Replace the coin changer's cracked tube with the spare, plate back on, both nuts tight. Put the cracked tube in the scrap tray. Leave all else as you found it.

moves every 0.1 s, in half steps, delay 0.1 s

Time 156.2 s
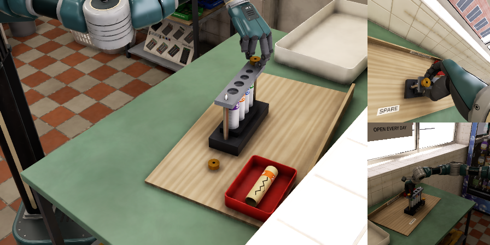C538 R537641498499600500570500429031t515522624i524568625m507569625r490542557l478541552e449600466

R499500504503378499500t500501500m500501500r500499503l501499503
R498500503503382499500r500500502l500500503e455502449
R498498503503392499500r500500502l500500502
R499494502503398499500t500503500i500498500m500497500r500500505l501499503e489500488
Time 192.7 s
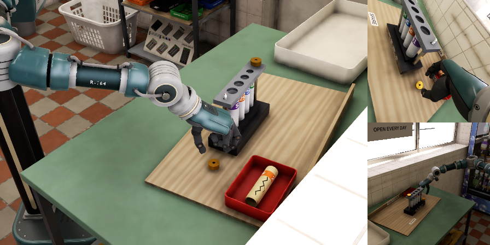C538 R509668445500600500599500515038t515520624i523573626m506574625r490540566l479540559e406598434

R498510503
R498502503
hold
hold
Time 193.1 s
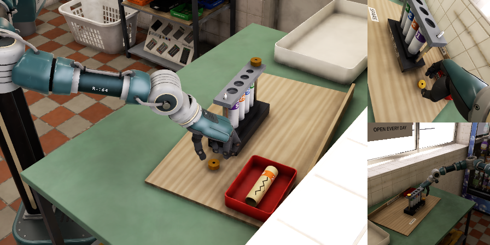C538 R509672445500600500599500516038t515520624i523573626m506574625r490540566l479540559e407599434

hold
R498506503
R497514505
R495526504
R496532502t500502500i501496499m500498500
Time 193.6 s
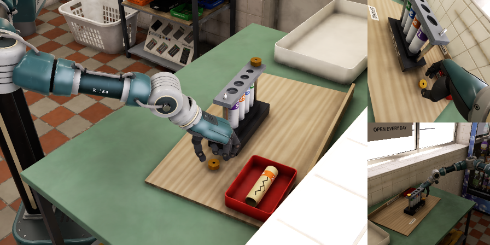C538 R509675445500600500599500516038t515520624i523573626m506574625r490540566l479540559e408599434

R496528502t500508500i501494499m500492500
R498518503t500509500i500495500m500490500
R498508503t500504500i500496500m500496500
Ri500496500m500497500
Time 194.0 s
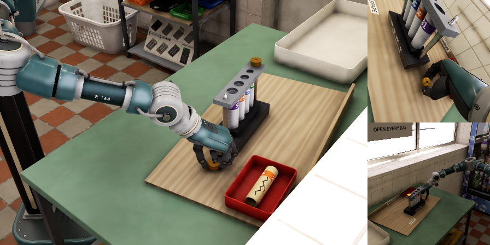C538 R509679445500600500599500516024t515527624i524567625m506565625r490540566l479540559e409601435

Rt501501500i500499500m500499500
Rt501507498i499498499m500496499r500500499l500500499
Rt501513497i499496499m500495498r500500497l500500497
Rt501514496i499495499m499494498
